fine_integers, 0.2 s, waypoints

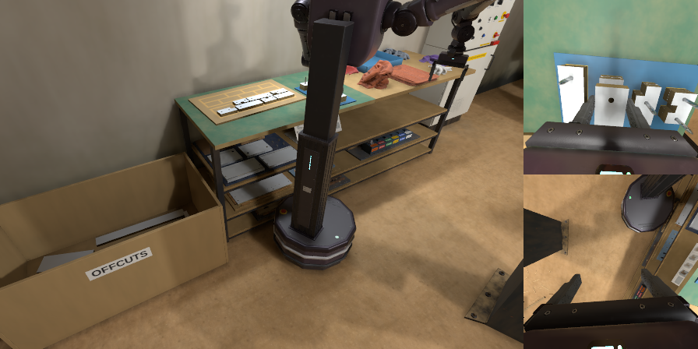R 301 -413 1137, 0 0 -100, 0 100 0, 110. L 562 284 942, 0 0 -100, -43 -91 0, 54. Base. Camera -1300 -498 1635, 65 46 -61, 57 -82 0
30137,-41334,113712,-7,-31388,-34,11000,56240,28445,94212,30640,-6839,-56,5399,0,0,0

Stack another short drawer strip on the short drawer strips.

30129,-41331,113712,-6,-31384,-40,11000,56228,28498,92250,30647,-6840,-61,4430,-19,1,-1
